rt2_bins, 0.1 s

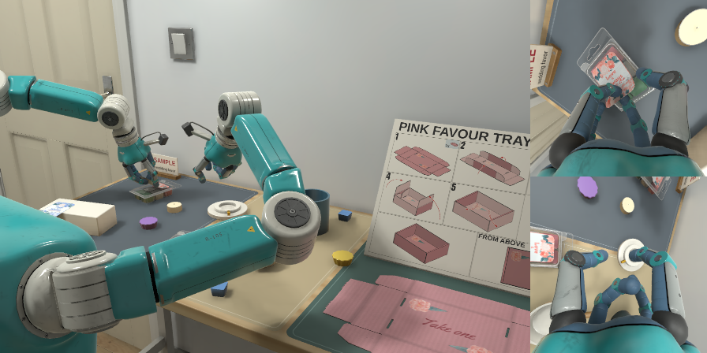R 532 -125 138, 20 53 -83, 93 -35 0, 43, tips 0 -28 123, 28 0 123, 0 28 123, 17 0 79. L 581 162 56, 34 -4 -94, -15 -99 -1, 65, tips 0 39 123, 3 0 120, 0 -39 123, -5 0 121. Base. Camera -286 -849 540, 76 54 -35, 58 -82 -2

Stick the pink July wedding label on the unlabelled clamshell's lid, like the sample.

0 128 128 128 128 128 128 167 128 128 128 128 128 128 128 128 128 128 128 128 128 128 126 129 133 129 122 128 128 128 128 128 128 128 128 128 128 128 128 128 128 128
